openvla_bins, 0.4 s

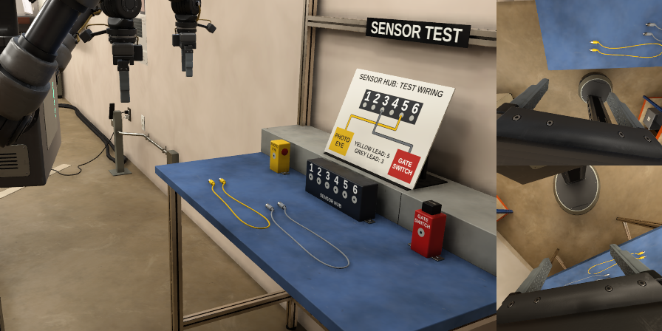R -298 -176 1297, -2 95 31, -22 -30 93, 110. L -199 -309 1742, -2 95 31, 22 30 -93, 110. Base. Camera 1478, 2 -95 -31

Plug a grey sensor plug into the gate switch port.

128 128 128 128 128 128 255 128 128 128 128 128 128 255 134 128 132
